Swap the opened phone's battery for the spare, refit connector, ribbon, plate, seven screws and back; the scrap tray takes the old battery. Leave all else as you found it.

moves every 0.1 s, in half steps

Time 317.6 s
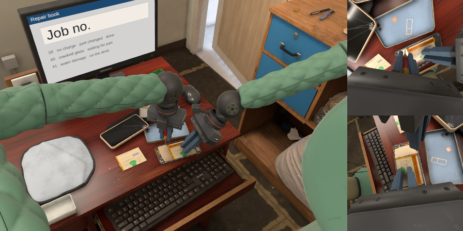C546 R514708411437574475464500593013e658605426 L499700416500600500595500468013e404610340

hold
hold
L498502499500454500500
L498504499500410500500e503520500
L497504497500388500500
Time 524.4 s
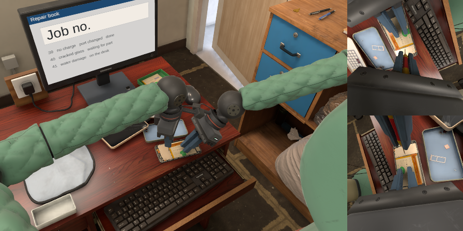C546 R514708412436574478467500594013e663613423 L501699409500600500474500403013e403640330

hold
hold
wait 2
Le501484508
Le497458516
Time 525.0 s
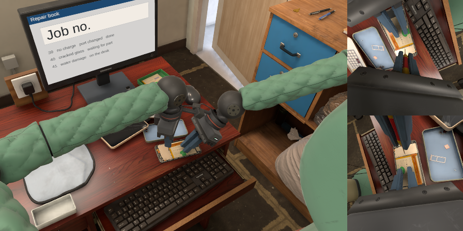C546 R514708412436574478467500594013e663613423 L501698409500600500475500403013e403638331

Le496440520
Le497434521
Le500434521
Le503434521
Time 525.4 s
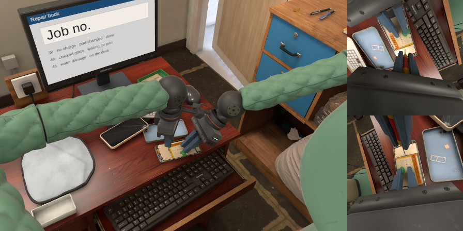C546 R514708412436574478467500594013e663613423 L501698409500600500475500403013e401624335

Le506434521
Le509434521
Le511438520
Le513458516
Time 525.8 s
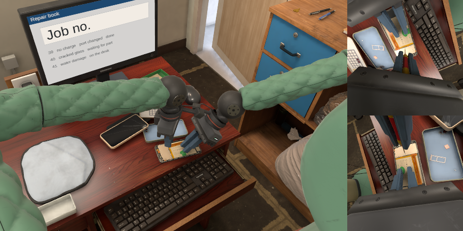C546 R514708412436574478467500594013e662613423 L501698409500600500475500403013e402609339

hold
hold
L500500497
hold
hold
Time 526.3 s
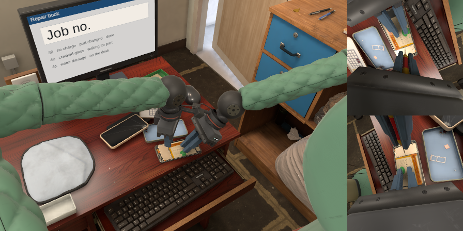C546 R514708412436574478467500594013e662612423 L501698409500600500475500403013e403607339

hold
L500500497
L500502497503500500500
L498502499
L500500500
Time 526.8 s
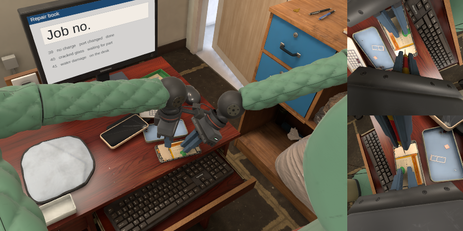C546 R514708412436574478467500594013e662612423 L501699409500600501475501403013e403607339

L501500498
hold
L500500497
hold
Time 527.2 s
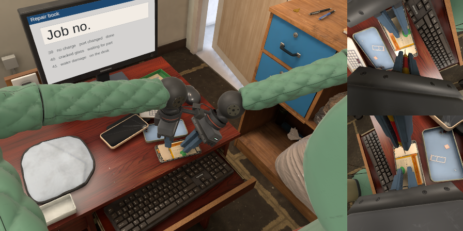C546 R514708412436574478467500594013e662612423 L502699410500600501475501403013e403607339

hold
L500502497
hold
hold
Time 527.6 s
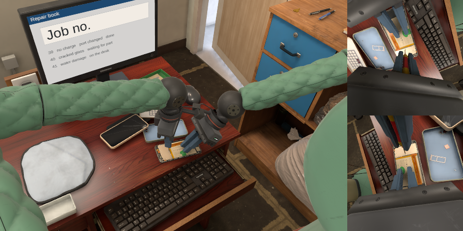C546 R514708412436574478467500594013e662612423 L502699410500600501475501403013e403607339

hold
hold
hold
hold
L498498496
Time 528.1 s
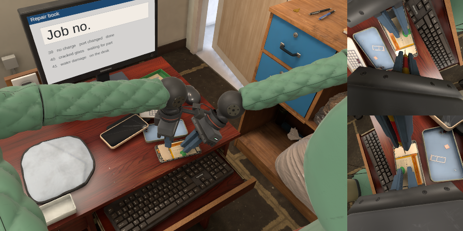C546 R514708412436574478467500594013e662612423 L502699410500600501475501403013e403607339

L498496496
L498494496
L498492499
L498494499
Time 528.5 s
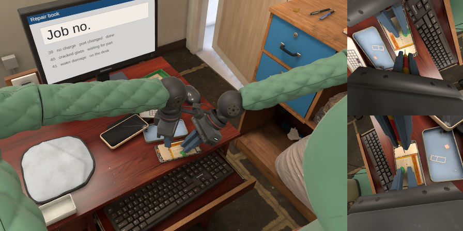C546 R514708412436574478467500594013e662612423 L501699409500600501475501403013e403607339

L500500497
hold
L500500497
L498500499
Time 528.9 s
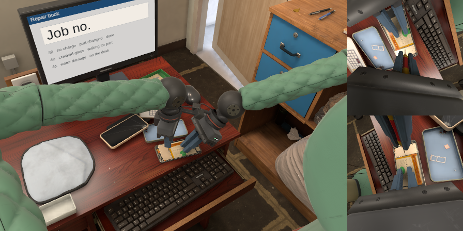C546 R514708412436574478467500594013e662612423 L501699409500600501475501403013e403607339

hold
hold
L500498497
L500500497
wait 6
L500500497
L500502497
hold
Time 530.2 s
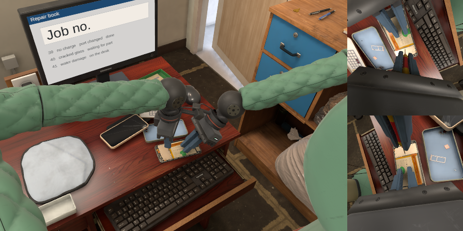C546 R514708412436574478467500594013e662612423 L501700409500600501475501403013e403608339

hold
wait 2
L500504497499546502500e511500509
L500504497500590500500
L500504497500610500500e508488509
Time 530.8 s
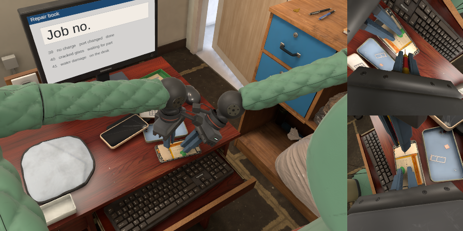C546 R514708412436574478467500594013e662611424 L501700409501600501438501421013e403606339

L500504497500614500500
L500504497500616503500e509488511
L500504497502614501500
L500504497500614500500e511494509
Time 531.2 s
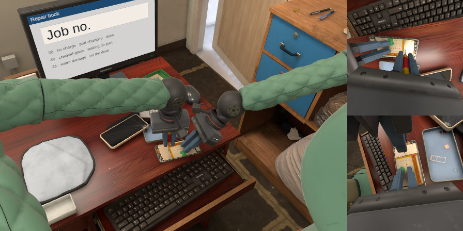C546 R514708412436574478467500594013e663613423 L501700409500600501400500491013e404603341

L498504499500612500500
L498504499500616500500e512494510
L500504497502612501500
L500504497502612501500e509496508
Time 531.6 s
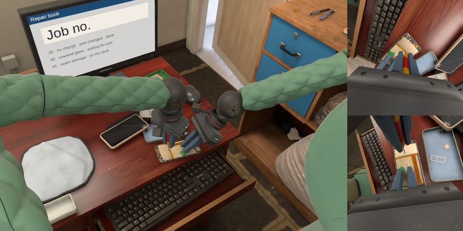C546 R514708412436574478467500594013e662612423 L501700409500600501426500568013e405599341

L498504499500614500500
L498504499500614500500e511496509
L498504499502612501500
L498504499502612501500e509494511
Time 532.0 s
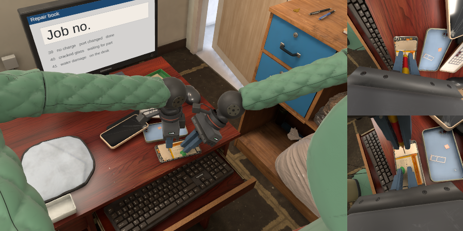C546 R514708412436574478467500594013e662611424 L501700409500600500500500600013e406597342

L498504499502612501500
L498504499502614501500e508498507
L498504499502614501500
L498504499502612501500e509496508
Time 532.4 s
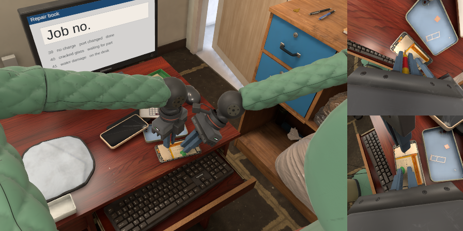C546 R514708412436574478467500594013e662612423 L501700409500600500573500568013e406595343

L498504499503614500500
L498504499503614500500e505500504
L498504499502612501500
L498504499502606501500e508502507
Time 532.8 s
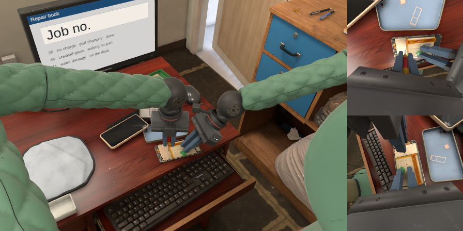C546 R514708412436574478467500594013e662612423 L501700409500600500600500493013e407592343

L498504499500570500500
L498504499501530498500
hold
hold
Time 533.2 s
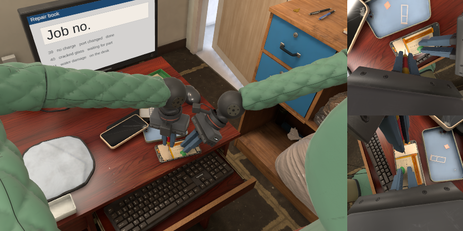C546 R514708412436574478467500594013e662612424 L501700409501600500596500471013e407592343

L498498499
L498494499502492501500
L498494499500454500500e505504504
L500494497500412500500
L500496497500392500500e503514503
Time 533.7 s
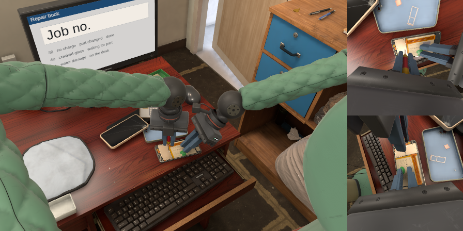C546 R514708412436574478467500594013e662612423 L501699410500600500600500503013e407592343

Re488508505 L500496497500390500500
L500496497500388500500
L500496497500388500500
L500502497501388498500e499524502
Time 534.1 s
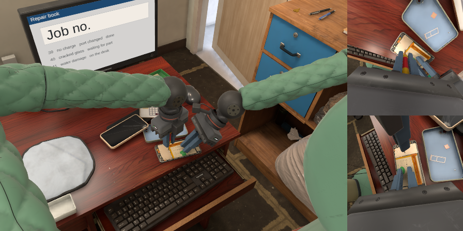C546 R514708412436574478467500594013e662612423 L501699409500600500566500575013e406594343

L498496499501390498500
L500496497500388500500e500516503
L501500496498386499500e500516503
L501496498498388499500
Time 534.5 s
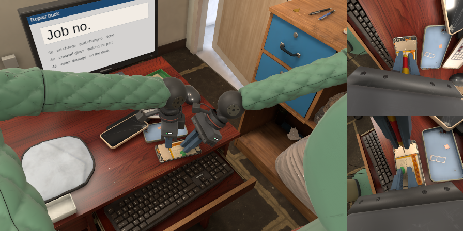C546 R514708412436574478467500594013e662612423 L501699409500600500490500600013e406596342

L498496499498388499500e502516501
L500498497500386500500
L500498497500390500500e502518501
L500498497500386500500
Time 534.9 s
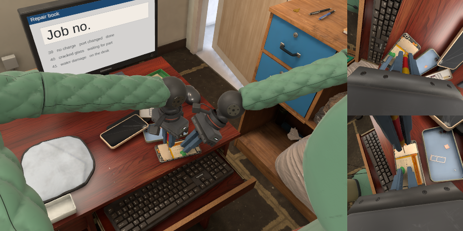C546 R514708412436574478467500594013e662612423 L501699409500600500420500560013e405598342

L498498499500388500500e498518499
L500498497500386500500
L500498497501388498500e498518499
Re488508505 L500498497501388498500
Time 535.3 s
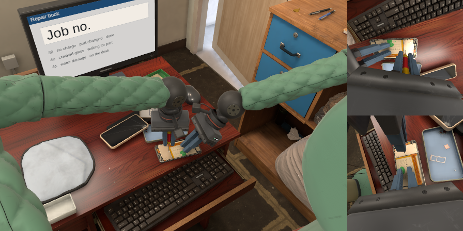C546 R514708412436574478467500594013e662612423 L501699409500600500401500484013e404600341

L498496499498386499500
L500494500498388499500
L500502497498388499500
L500498497500392500500e501526498
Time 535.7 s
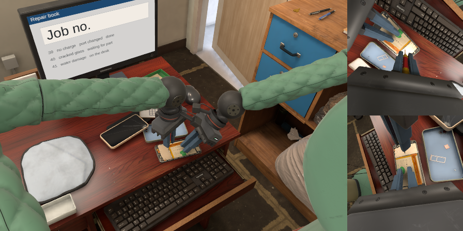C546 R514708412436574478467500594013e662612423 L501699410501600500445500416013e403604340

L500500497500428500500
L501498498502470501500
L500502497
L500500497
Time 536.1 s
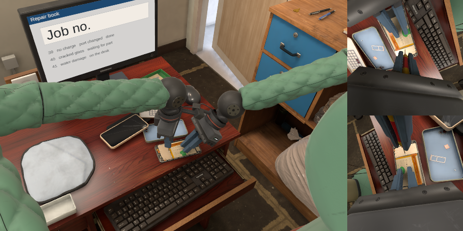C546 R514708412436574478467500594013e662611424 L501699409500600500475500403013e403606340

L500500497
L500500497
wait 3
L500502497500544500500e509500508
L500504497500590500500
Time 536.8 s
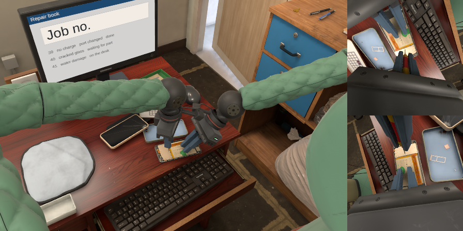C546 R514708412436574478467500594013e662611424 L501700409500600500463500407013e403605340

L500504497500610500500e508488509
L500504497500612500500
L500504497502614501500e512496510
L500504497502614501500
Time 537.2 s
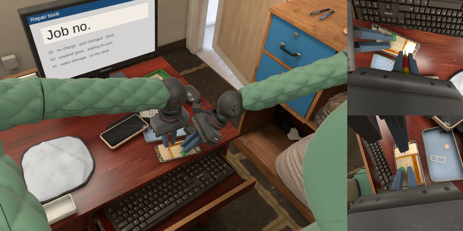C546 R514708412436574478467500594013e662612423 L501700409500600501408500461013e404601341

L498504499500616500500e512496510
L498504499500616500500
L498504499500614500500e511496509
L498504499502614501500
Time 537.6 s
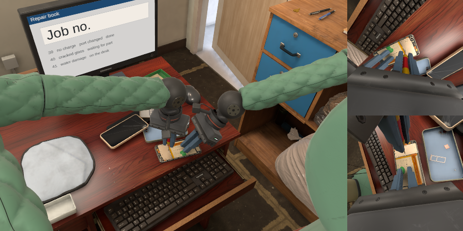C546 R514708412436574478467500594013e662612424 L501700409500600500409500542013e405599342

Re489504506 L500504497502612501500e511494509
L500504497502616501500
L498504499500614500500e508494509
L498504499500614500500
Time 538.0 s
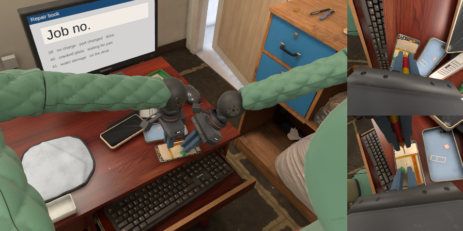C546 R514708412436574478467500594013e662611424 L501700409500600500469500595013e406596342

L498504499502614501500
L498504499502614501500e508498507
L498504499502614501500
L498504499502612501500e508500507
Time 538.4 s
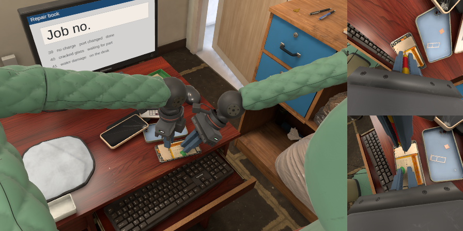C546 R514708412436574478467500594013e662611424 L501700410500600500549500587013e407594343

L498504499502614501500
L498504499500614500500e508500507
L498504499501616498500
L498504499503616500500e505500504
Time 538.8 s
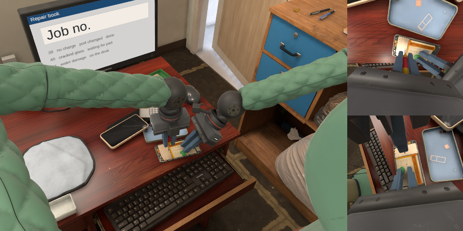C546 R514708412436574478467500594013e662611424 L501700410500600500597500523013e407592343

L498504499502606501500
L498504499502570501500
L498504499500530500500
hold
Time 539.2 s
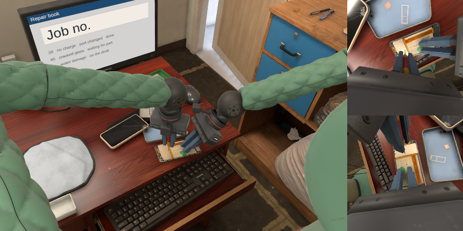C546 R514708412436574478467500594013e662611424 L501700410500600500596500472013e407591344

hold
L500498497
L500494497503492500500
L498492499501454498500e503502503
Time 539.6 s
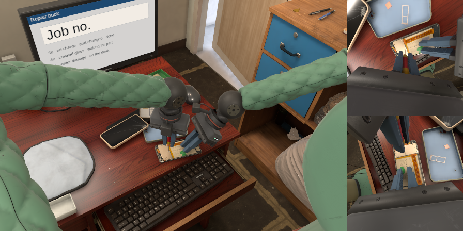C546 R514708412436574478467500594013e662611424 L501700410500600501597500477013e407591344

L498494499500414500500e505506504
L500496497500392500500
L500498497500390500500e503514503
L497496497500388500500
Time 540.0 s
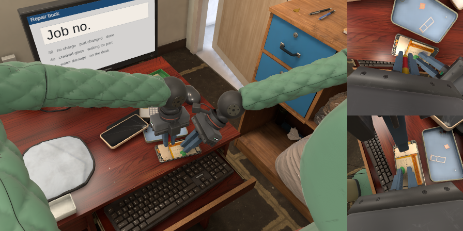C546 R514708412436574478467500594013e662612424 L501699410500600500586500552013e407592343

L500498497500386500500e500514503
Re488502505 L500496497500388500500
L500498497501390498500e503516503
L500502497501390498500
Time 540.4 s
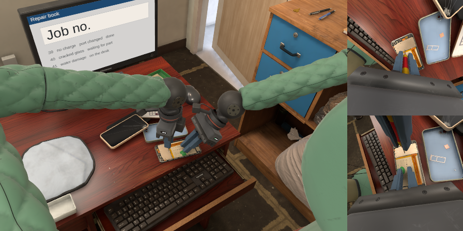C546 R514708412436574478467500594013e662612423 L501700409500600501521499598013e406593343

L498494499500388500500e500514503
L498494499498388499500
L500498497500390500500e500516503
L501504496500388500500e502516504
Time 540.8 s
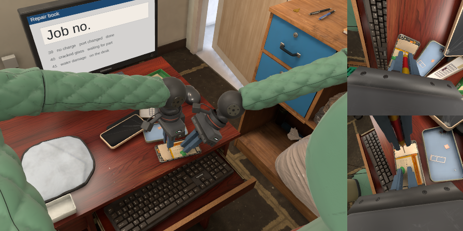C546 R514708412436574478467500594013e662611424 L501699409500600500452500588013e406596342

L501496498500386500500
L501496498500388497500e498518499
L500498497500386497500
L500496497500390500500e500518500
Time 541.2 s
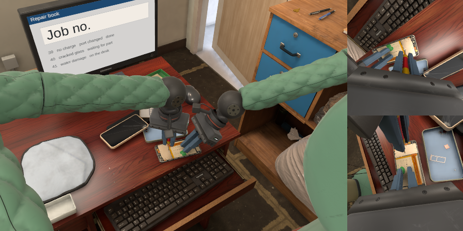C546 R514708412436574478467500594013e662612424 L501699410501600500403501524013e405598341

L500498497500388500500
L500498497500386500500e500516500
L498498499498386499500
L498496499498388499500e498518499
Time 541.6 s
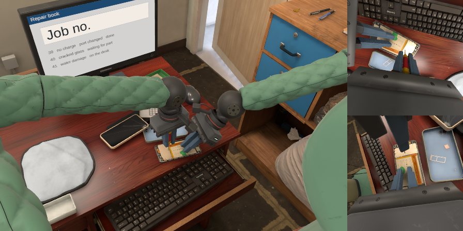C546 R514708412436574478467500594013e662612423 L501699410501600500423500436013e404600341

L500498497500386500500
L500498497500394500500
L500498497500428500500e503516500
L498500499500474500500
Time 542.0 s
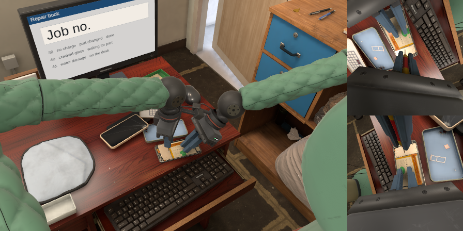C546 R514708412436574478467500594013e662612423 L501699410501600500474500403013e403603340

L501500498502496501500
L501504496
L500498497
L498500499500500500500
hold
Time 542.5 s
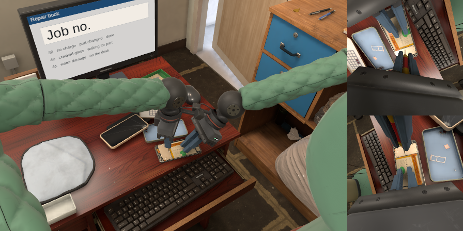C546 R514708412436574478467500594013e662611424 L501700409500600500475500403013e404603340

hold
hold
L500502497500546500500
L500504497500590500500e511498509
Re492514503 L500504497500612500500
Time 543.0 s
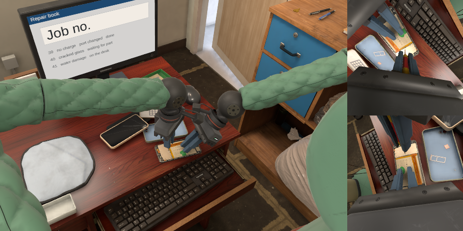C546 R514708412436574478467500594013e662611424 L501700409500600500446500416013e404602341

L500504497500612500500e512494510
Re490510505 L500504497500614500500
L500504497500612500500e509496508
Re492514503 L500504497502614501500
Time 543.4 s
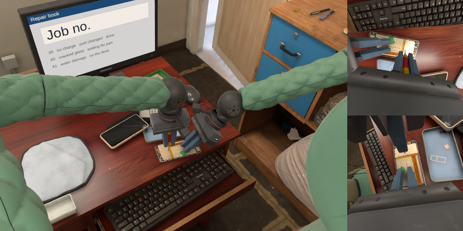C546 R514708412436574478467500594013e662611424 L501700409500600500402500482013e405599342

L500504497502612501500e512494510
L498504499500614500500
L498504499500612500500e508494509
L498504499500614500500
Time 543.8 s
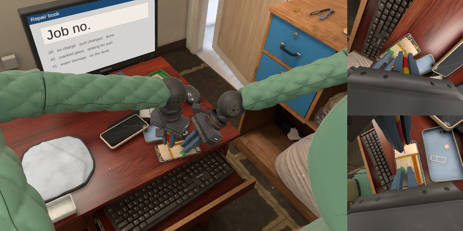C546 R514708412436574478467500594013e662612424 L501700410501600500420501560013e406596342

L500504497502614501500e511496509
L500504497502616501500
L500504497502612501500e508502507
L498504499502612501500e508500507
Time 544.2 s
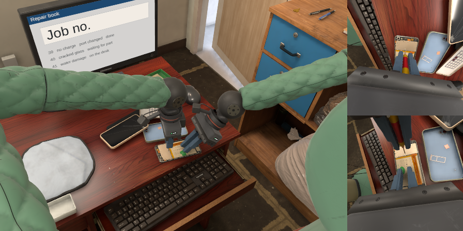C546 R514708412436574478467500594013e662612423 L501700410500600500490500599013e406594343

L498504499500614500500
L498504499500614500500e508500507
L498504499502612501500
L500504497502612501500e509498508
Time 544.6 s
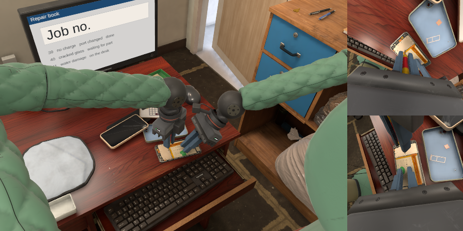C546 R514708412436574478467500594013e662612423 L501700410500600500559500581013e407592344

L498504499502610501500
L498504499500614500500e508502507
L498504499500614500500
L500504497503606500500e505506504
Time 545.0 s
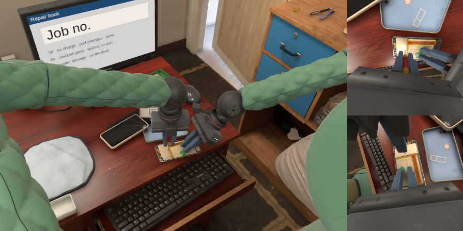C546 R514708412436574478467500594013e662612424 L501700410500600500599500513013e408591344

L500504497503570500500
L498504499500530500500
hold
hold
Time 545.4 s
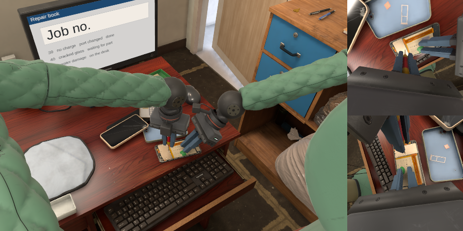C546 R514708412436574478467500594013e662612423 L501700410500600500596500471013e408590344

hold
L500498497
L500494497503492500500
L500492497501454498500e503504503
L500494497500414500500e505504504
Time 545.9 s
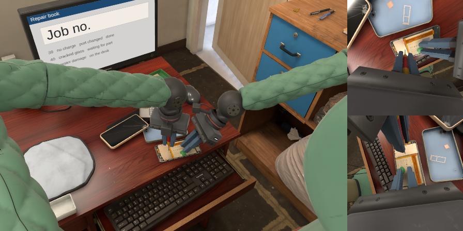C546 R514708412436574478467500594013e662612423 L501699410500600501599500484013e408590344

L498496499500392500500
L500498497500388500500e503514503
Re485506505 L497496497500388500500
L500496497500388500500
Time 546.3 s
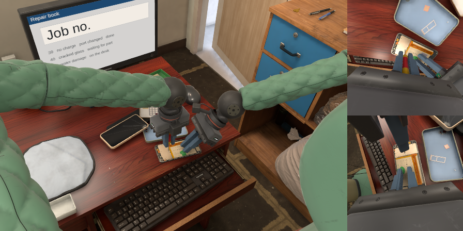C546 R514708412436574478467500594013e663613423 L501699409500600500581500559013e408590344

L498496499500386500500
L500502494500386500500
L500498497501386498500e502518501
Re488508505 L501496498501388498500
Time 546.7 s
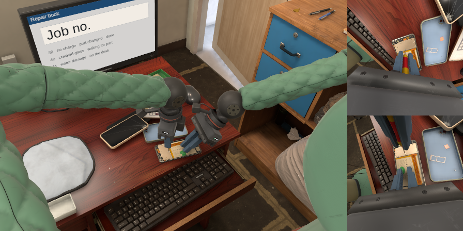C546 R514708412436574478467500594013e662612423 L501699409500600501511499599013e407593343

L500496497498388499500
L498496499498388499500
L500500497500388500500e499524502
L500498497500390500500e502516504
